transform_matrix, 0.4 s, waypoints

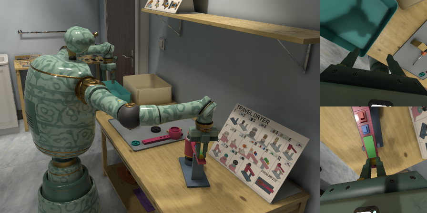R 348 -673 162, 0 0 -100, 86 -51 0, 15. L 439 301 210, 0 0 -100, 19 -98 0, 80. Base. Camera -426 -1387 792, 57 73 -38, 80 -60 3
right matrix: 0.513 0.858 0.002 0.348 0.858 -0.513 -0.001 -0.673 0.000 0.002 -1.000 0.162; gripper: 0.015
left matrix: 0.982 0.186 0.001 0.439 0.186 -0.982 -0.001 0.301 0.000 0.001 -1.000 0.210; gripper: 0.080
base: 0.000 0.000 0.000

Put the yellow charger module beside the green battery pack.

right matrix: 0.514 0.858 0.002 0.349 0.858 -0.514 -0.002 -0.674 0.000 0.002 -1.000 0.158; gripper: 0.009
left matrix: 0.983 0.186 0.002 0.439 0.186 -0.983 -0.002 0.301 0.001 0.003 -1.000 0.210
